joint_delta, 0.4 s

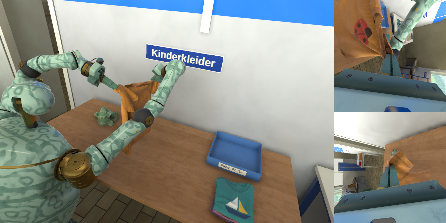R joints 116 19 -19 32 121 -128 56, 679 -219 1271, 34 77 -54, 32 -64 -70, 2. L joints 145 12 -82 91 131 -52 92, 410 -168 1306, 24 -84 -49, -35 -55 76, 3. Torso joints 232. Base. Camera -220 -704 1665, 79 34 -51, 43 -90 6

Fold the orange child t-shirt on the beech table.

R500500500500500501499498 L500500500501500501500497 B500500500
